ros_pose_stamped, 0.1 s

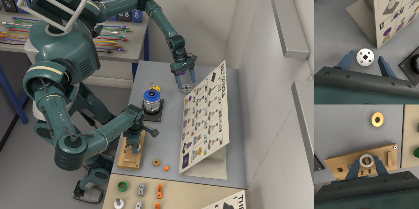R 352 -239 41, -1 0 -100, 1 -100 0, 43. L 539 147 51, 32 -38 -87, -76 -65 0, 71. Base. Camera 517 -911 1103, -8 65 -76, 99 13 1
right_pose: {position: {x: 0.3519, y: -0.2395, z: 0.0413}, orientation: {x: 1.000, y: 0.003, z: -0.004, w: 0.001}}
right_gripper: {position: 0.0429}
left_pose: {position: {x: 0.5393, y: 0.1475, z: 0.0510}, orientation: {x: 0.877, y: -0.406, z: 0.232, w: 0.106}}
left_gripper: {position: 0.0708}
base: {forward: 0.0000, left: 0.0000, turn_left: 0.000}

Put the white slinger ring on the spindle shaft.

right_pose: {position: {x: 0.3518, y: -0.2395, z: 0.0415}, orientation: {x: 1.000, y: 0.003, z: -0.003, w: 0.001}}
right_gripper: {position: 0.0296}
left_pose: {position: {x: 0.5393, y: 0.1478, z: 0.0512}, orientation: {x: 0.877, y: -0.406, z: 0.232, w: 0.106}}
base: {forward: -0.0002, left: 0.0000, turn_left: 0.000}
